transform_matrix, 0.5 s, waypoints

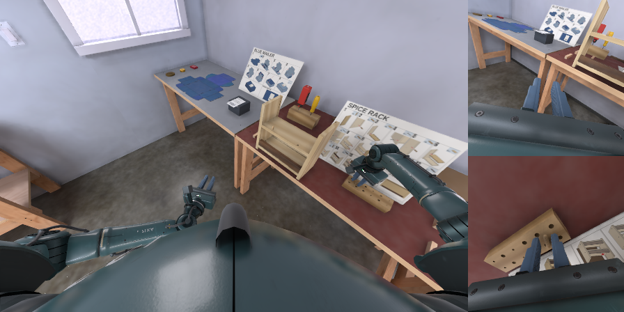R 483 -552 833, 8 -19 -98, 94 35 0, 20. L 464 102 878, 95 -24 -19, -25 -97 0, 20. Base. Head 0 49. Camera 108 0 1431, 66 0 -75, 0 -100 0
right matrix: -0.345 0.935 0.078 0.483 0.915 0.354 -0.193 -0.552 -0.208 0.004 -0.978 0.833; gripper: 0.020
left matrix: 0.183 -0.249 0.951 0.464 -0.046 -0.968 -0.245 0.102 0.982 0.001 -0.188 0.878; gripper: 0.020
base: 0.000 0.000 0.000
head: -0.001 0.850

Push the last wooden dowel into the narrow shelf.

right matrix: -0.346 0.935 0.078 0.483 0.915 0.354 -0.194 -0.553 -0.209 0.004 -0.978 0.822
head: -0.001 0.849
